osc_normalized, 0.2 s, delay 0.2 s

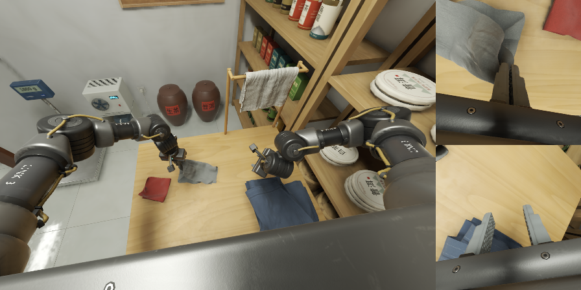R 460 -243 984, 57 1 -82, 64 -63 44, 42. L 544 128 911, 9 -5 -100, 22 97 -3, 2. Base. Head -9 54. Camera 122 -11 1625, 58 -9 -81, -15 -99 0

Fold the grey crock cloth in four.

[-0.012, 0.146, -0.094, 0.055, 0.085, 0.069, 0.24, 0.000, 0.000, 0.000, 0.000, 0.000, 0.000, 0.90, 0.000, 0.000, 0.000, 0.000, 0.000]
